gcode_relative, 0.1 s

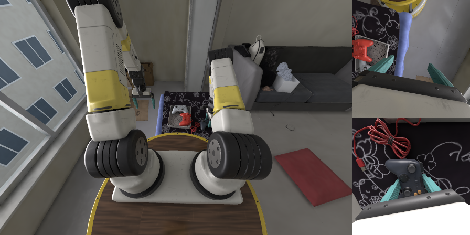R 601 -265 45, 1 0 -100, 99 15 1, 69. L 566 233 260, 0 0 -100, 0 100 0, 110. Camera -56 1 840, 67 1 -75, 2 -100 0

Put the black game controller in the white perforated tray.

T1 G91 G1 X-0.2 Y0.1 Z3.0 A0.0 B0.0 C0.0 S58.8
